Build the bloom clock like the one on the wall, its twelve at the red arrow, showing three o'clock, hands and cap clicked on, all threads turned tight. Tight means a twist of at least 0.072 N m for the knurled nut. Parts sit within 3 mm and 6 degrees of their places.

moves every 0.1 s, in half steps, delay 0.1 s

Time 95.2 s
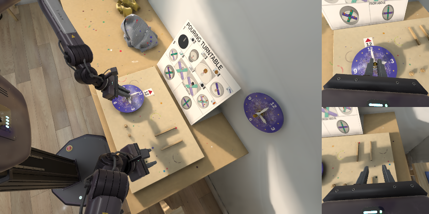C564 R501664275555579527544500410039e470585181 L472674349565576508512500401011e396583408

hold
L498492501
L498486501
L497488499
hold
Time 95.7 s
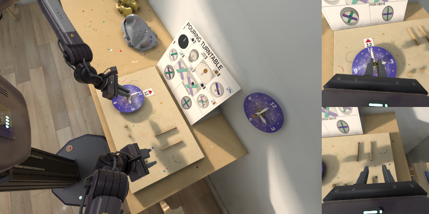C564 R502664275555579527544500410039e470585181 L472672349565576507512500401011e395582408

hold
hold
L500504500
L500506500
L498506501
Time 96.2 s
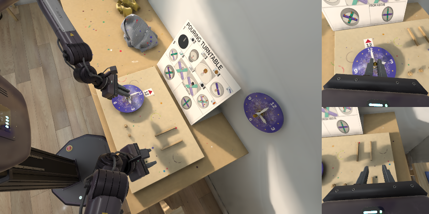C564 R501664275555579527544500410039e470585181 L472672349565576508512500401011e396582408

L498504501
L497504499
hold
L497502499
